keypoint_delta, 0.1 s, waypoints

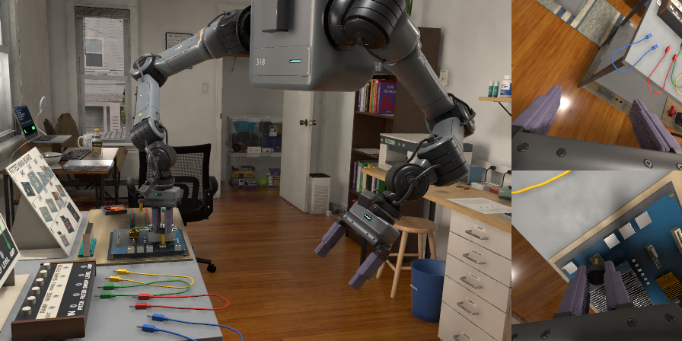R -257 430 1341, 0 100 0, -98 0 18, 23. L 172 346 881, -59 80 -10, -51 -28 81, 94. Camera 517, 1 18 98, 100 -3 0

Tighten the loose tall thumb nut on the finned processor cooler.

R498500500471500492531500507 L500500501498499497501499499
